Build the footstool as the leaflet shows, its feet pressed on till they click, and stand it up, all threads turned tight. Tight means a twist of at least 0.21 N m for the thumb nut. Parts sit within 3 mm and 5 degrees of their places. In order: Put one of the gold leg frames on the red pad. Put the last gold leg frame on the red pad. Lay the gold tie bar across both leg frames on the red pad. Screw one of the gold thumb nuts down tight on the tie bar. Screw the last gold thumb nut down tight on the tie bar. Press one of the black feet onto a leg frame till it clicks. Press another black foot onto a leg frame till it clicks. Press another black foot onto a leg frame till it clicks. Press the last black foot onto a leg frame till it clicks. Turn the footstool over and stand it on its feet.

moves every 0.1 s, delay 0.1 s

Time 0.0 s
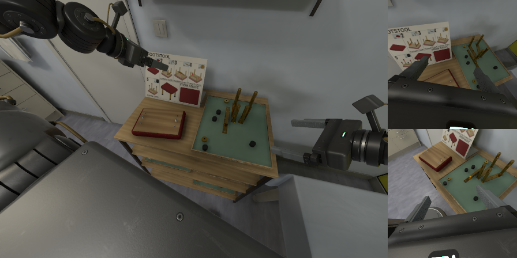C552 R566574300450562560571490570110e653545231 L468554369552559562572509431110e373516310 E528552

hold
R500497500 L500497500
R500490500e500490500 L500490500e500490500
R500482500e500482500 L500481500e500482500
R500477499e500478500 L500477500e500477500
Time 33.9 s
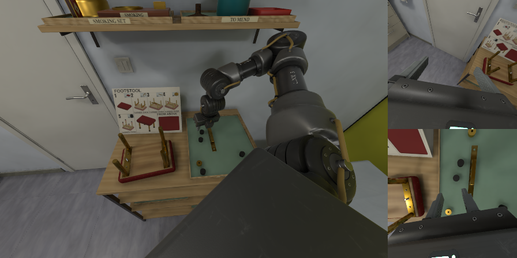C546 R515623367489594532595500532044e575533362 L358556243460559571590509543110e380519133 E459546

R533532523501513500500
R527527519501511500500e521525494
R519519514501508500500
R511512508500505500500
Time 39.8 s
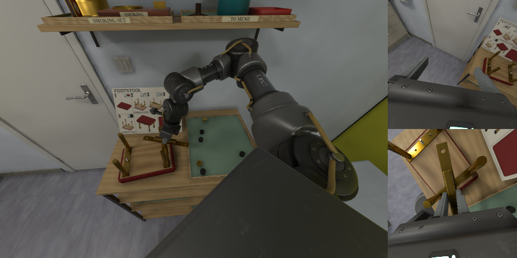C546 R465623345467594506517500599019e542536366 L358555243460559571590509543110e380519133 E459546

R457523495500482500500
R458523495500482500500
R461523495500483501500
R467524496500485501500
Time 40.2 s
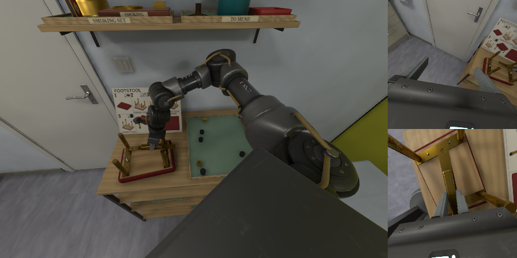C546 R448633342467594497491500600019e527544365 L358556243460559571590509543110e381519133 E459546

R476521498500489501500e476511493
R484518499500493500500e482508495
R492513499500496500500
R497509500
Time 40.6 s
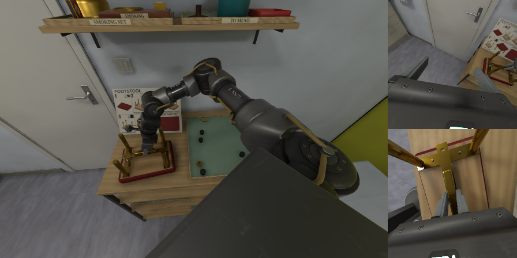C546 R439642341467594492477501597019e516550362 L358556243460559571590509543110e380519133 E459546

hold
R501501500
hold
hold
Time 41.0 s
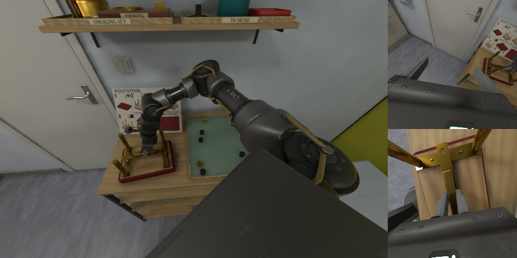C546 R438643341467594491476501597019e515552362 L358556243460559571590509543110e380519133 E459546

hold
R500500501
R500502501501500501500
R500503501
R500504501
R499505501500501500500
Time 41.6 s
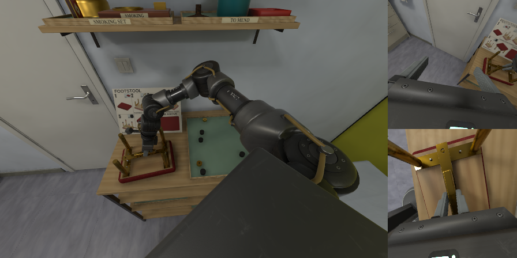C546 R438644342467594492476499597019e515553362 L358556243460559571590509543110e380519133 E459546

R500505500
R500505500
R501505500
R501506500
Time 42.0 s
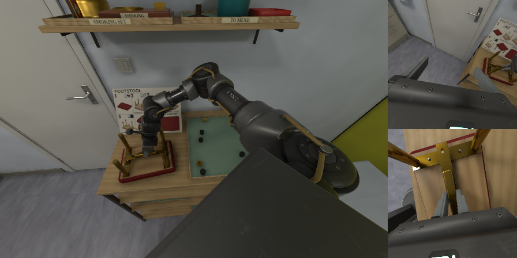C546 R438646342466594492476500597019e515554362 L358556243460559571590509543110e380519133 E459546

R500506501
R499505501
R500505501
R500505500
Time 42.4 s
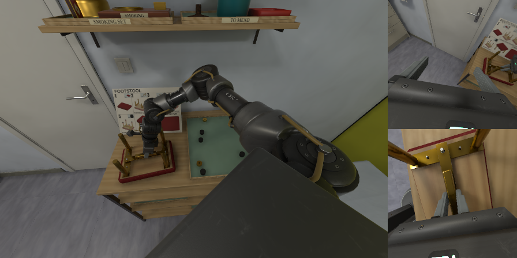C546 R438649342467594492476500597019e515556362 L358556243460559571590509543110e380519133 E459546

R500505500
R500503500
hold
R500500500
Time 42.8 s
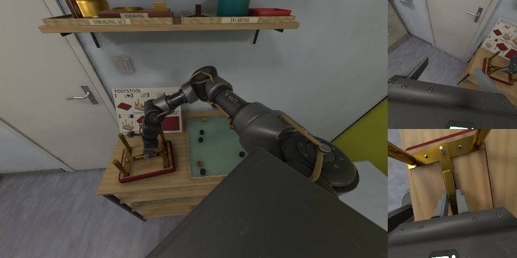C546 R438650342467594492476500597019e514557361 L358556243460559571590509543110e380519133 E459546

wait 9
R500500500500500500519
hold
hold
hold
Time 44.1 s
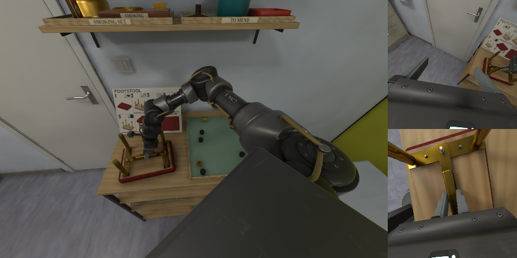C546 R438650342467594492476500597019e514557361 L358556243460559571590509543110e380519133 E459546

hold
hold
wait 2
R500497500
R501492501500500500514
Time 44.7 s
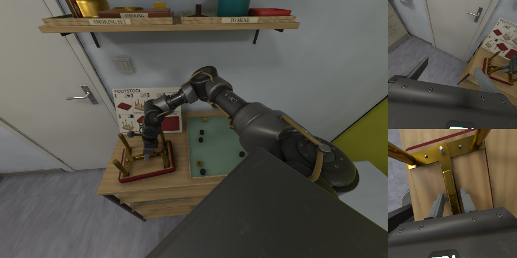C546 R438650342467594492476500597038e514557361 L358556243460559571590509543110e380519133 E459546

R503483501500501500500
R507475500500503499500
R513465499500506498500
R519458498499509496500
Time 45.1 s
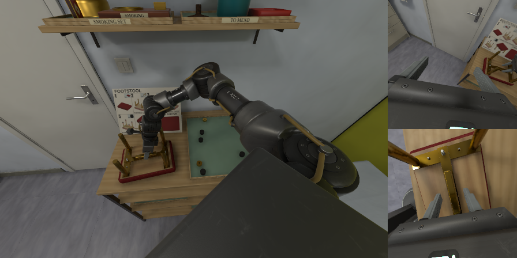C546 R439644342467594493478500598052e516553362 L358556243460559571590509543110e380519133 E459546

R524452499499513495500
R529452498498515494500
R535455498498516494500e521465501
R539462497498516494500e523467500
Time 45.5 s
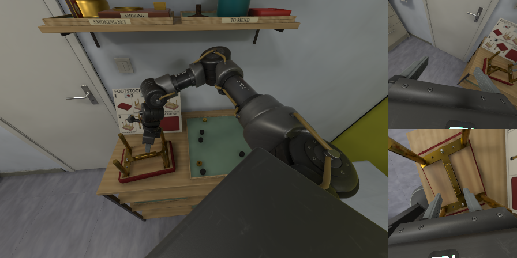C546 R448626341472596497495502600052e523540364 L358556243460559571590509543110e380519133 E459546

R545472497498516494500
R551483496498516494500
R557493496498516494500
R559500495498516493500
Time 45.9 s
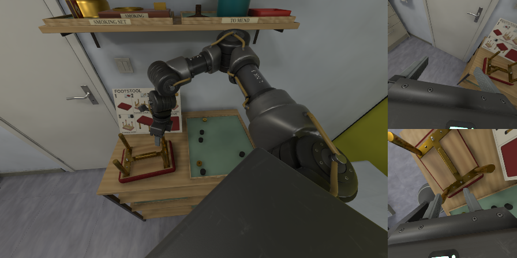C546 R466614340478598500517504598052e534530364 L358556243460559571590509543110e380519133 E459546

R558508495498516493500
R553517495498516493500
R546529496498516494500e522514503
R538538496498515494500
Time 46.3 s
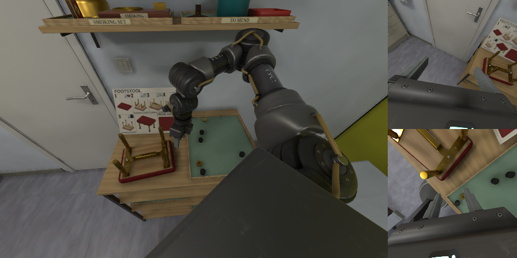C546 R489616338487599502539503592052e548531366 L358556243460559571590509543110e380519133 E459546

R533546497498515494500
R530549497498516494500
R526545498499514495500
R522538498499511496500
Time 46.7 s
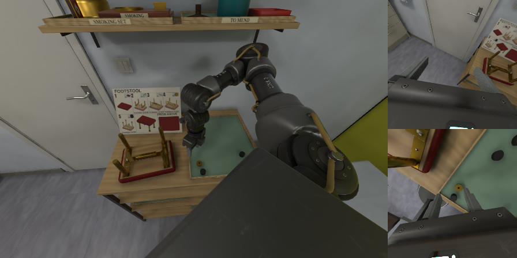C546 R503634337495600501559502581052e553542367 L358556243460559571590509543110e380519133 E459546

R515527498499508497500
R509516498500505498500
R504507499
hold
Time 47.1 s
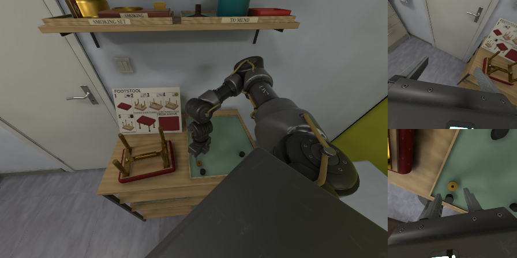C546 R510646336500600500568500573052e554551368 L358556243460559571590509543110e380519133 E459546

R500500500500500500500
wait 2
R500505500
R500511500
R500520499499500500500e498512500
